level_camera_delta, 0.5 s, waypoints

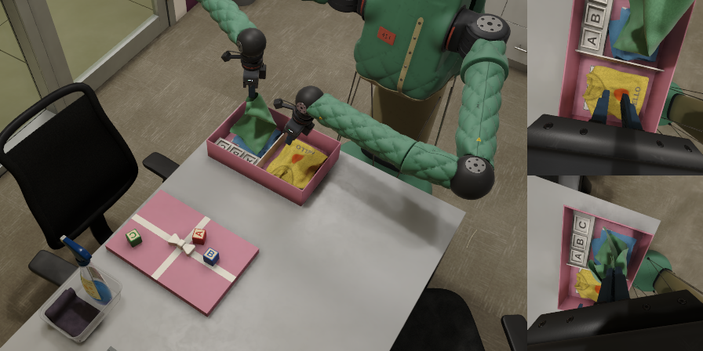R -27 1344 1390, 0 100 -1, 7 1 100, 2. L 102 1413 1252, -22 97 15, 57 0 82, 21. Base. Camera 2324, 1 79 61, 100 -1 0

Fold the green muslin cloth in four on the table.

R496438483500494500498 L500500500500500499500 B500500500
